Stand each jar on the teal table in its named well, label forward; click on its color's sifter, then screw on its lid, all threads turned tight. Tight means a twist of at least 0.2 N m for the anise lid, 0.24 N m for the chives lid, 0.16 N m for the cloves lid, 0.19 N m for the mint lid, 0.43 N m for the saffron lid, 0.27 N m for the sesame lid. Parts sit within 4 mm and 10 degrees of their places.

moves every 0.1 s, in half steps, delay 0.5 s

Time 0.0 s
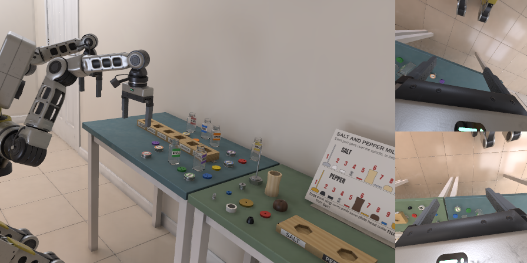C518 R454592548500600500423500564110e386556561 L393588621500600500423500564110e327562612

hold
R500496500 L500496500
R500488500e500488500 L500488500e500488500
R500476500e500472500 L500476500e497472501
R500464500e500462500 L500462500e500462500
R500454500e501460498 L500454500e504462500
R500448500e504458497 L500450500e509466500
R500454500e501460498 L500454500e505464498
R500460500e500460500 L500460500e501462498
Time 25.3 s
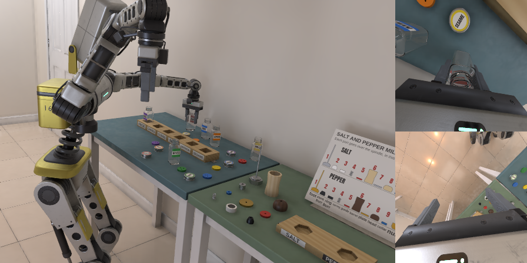C518 R471551478500600500500500600110e438514539 L504642731500600500409500541046e435583710

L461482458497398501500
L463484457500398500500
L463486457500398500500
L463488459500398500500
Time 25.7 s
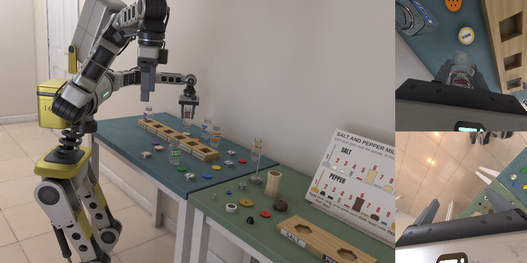C518 R471551478500600500500500600110e438514539 L497635723500600501403500474046e425581714

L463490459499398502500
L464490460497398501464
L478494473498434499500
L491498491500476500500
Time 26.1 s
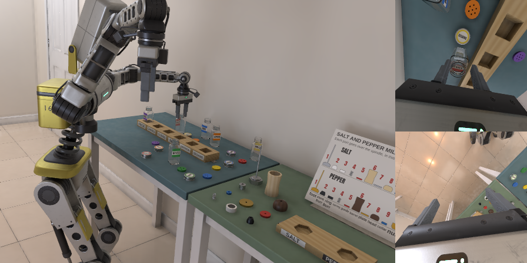C518 R471551478500600500500500600110e438514539 L488632713500600501449501414047e416580717

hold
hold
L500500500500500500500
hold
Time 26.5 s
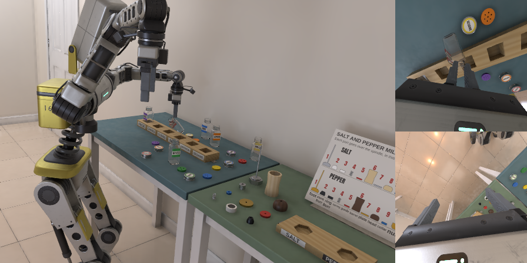C518 R471551478500600500500500600110e438514539 L481630705501600500513500401000e410579718

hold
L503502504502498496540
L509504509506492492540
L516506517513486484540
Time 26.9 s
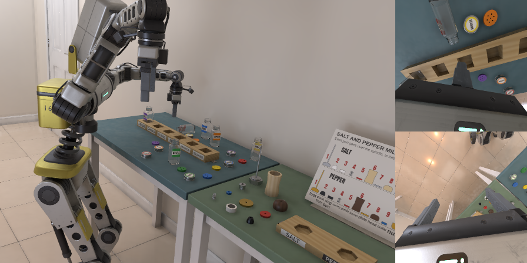C518 R471551478500600500500500600110e438514539 L481630705500600500515500401000e410579718

L523508525516480477530
L533512532522472466500
L540514540526466457500
L544512547525464450500
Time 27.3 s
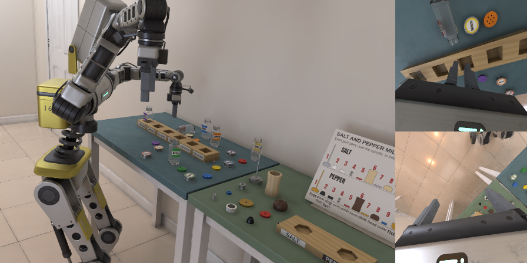C518 R471551478500600500500500600110e438514539 L482630706503600502518502402040e409579718

L544510547522466448500
L538510539517472453500
L531512531514478460500
L521516520508484471500
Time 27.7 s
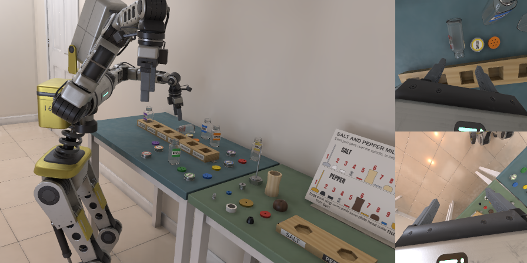C518 R471551478500600500500500600110e438514539 L489633713525594521539510409070e405579718

L512520513505490482500
L505518507503496490500
L503514504
L502508501501500498500
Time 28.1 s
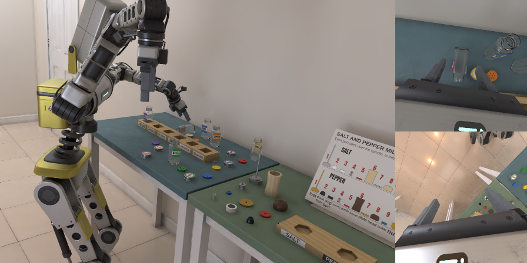C518 R471551478500600500500500600110e438514539 L497635722549577542561504421070e403578718

L500506500
hold
L500502500
hold
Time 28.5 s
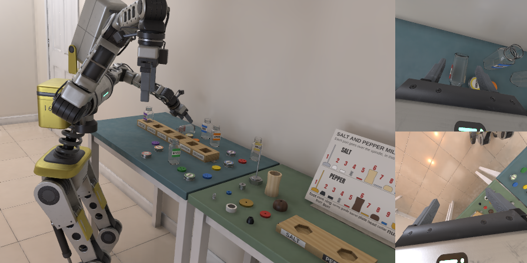C518 R471551478500600500500500600110e438514539 L499639724554571545565500424070e403579718

hold
hold
L500516500
L500532500
L500544500
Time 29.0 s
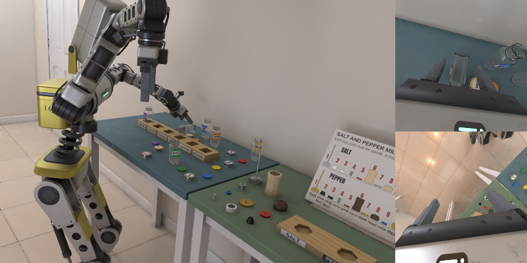C518 R471551478500600500500500600110e438514539 L499640724554571546565500424070e404579718

L499548502
L500544500
L500536500
L500520500
hold
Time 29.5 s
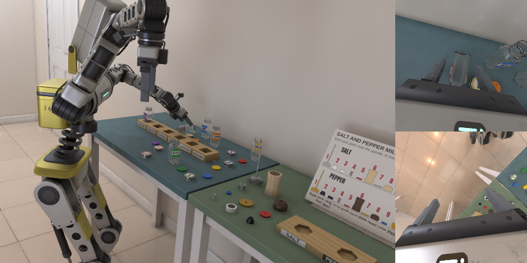C518 R471551478500600500500500600110e438514539 L499645724554571546565500424070e406580718

hold
L500498500500498500466
hold
L500500500500500500500
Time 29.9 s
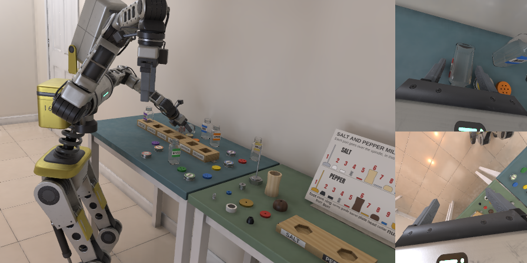C518 R471551478500600500500500600110e438514539 L499654724554571546565500424070e408582718

hold
hold
hold
L500486500502502501500
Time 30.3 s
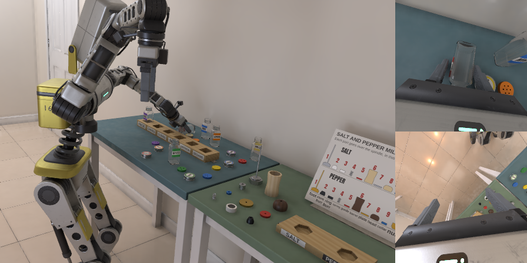C518 R471551478500600500500500600110e438514539 L499654724554571546565500424046e408582718

L498470499504504506500
L497458501512512521500
L494456504520522539500
L490466506529534562500
L487478507534546580500
L486484506531554590500
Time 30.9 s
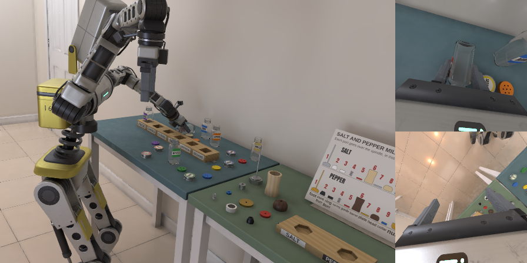C518 R471551478500600500500500600110e438514539 L499652724553571546564501423046e407581718

L486484506526558591500e564504488
L486486506518558594500
L485486508512558596500
L483490507503558596500
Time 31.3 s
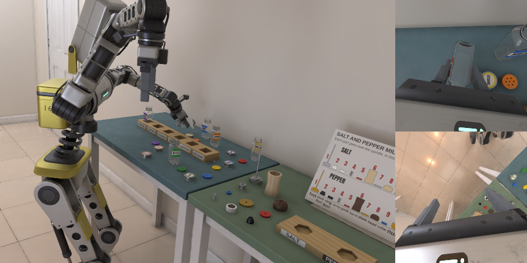C518 R471551478500600500500500600110e438514539 L497644725535579550540536416046e413582717

L486490506496552592500
L487498504494544580500
L491506504493534563500
L494516504494520539500
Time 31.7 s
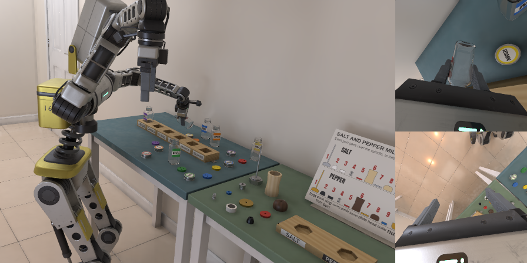C518 R471551478500600500500500600110e438514539 L494640726499583556469553421046e428584713

L497524501495510518500
L498524499499504506500
L501522498
L500520500
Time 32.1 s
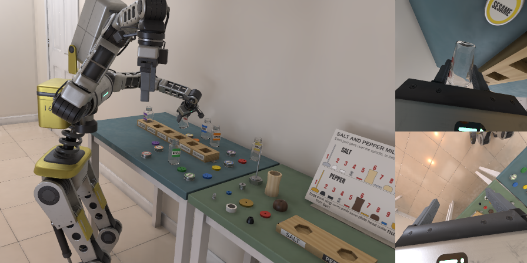C518 R471551478500600500500500600110e438514539 L491640728469574560420513442046e440585707

L500518500
L500512500
hold
hold
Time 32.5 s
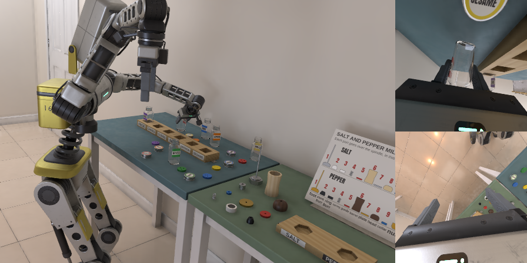C518 R471551478500600500500500600110e438514539 L490644728463571560415500448046e442587706

L502506501
L502502501498500499534
L502500501
hold
